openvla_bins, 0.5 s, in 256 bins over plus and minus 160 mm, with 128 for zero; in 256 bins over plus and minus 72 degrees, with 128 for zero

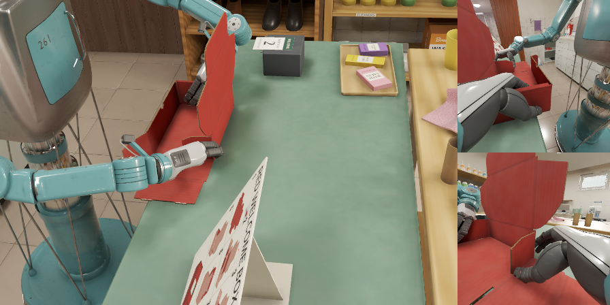R -68 10 1304, 23 9 97, 92 -35 -18, 58, tips 26 13 124, 21 88 125, 5 85 125. L -106 -155 1508, -55 66 52, 11 -56 82, 7, tips 14 -40 124, 21 -61 124, 4 -63 124. Base. Camera 1690, -7 -78 -62

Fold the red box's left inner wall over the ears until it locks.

128 128 128 128 128 128 165 128 128 128 128 128 128 128 128 128 128 128 128 128 128 128 74 129 142 128 128 119 129 128 118 129 128 128 128
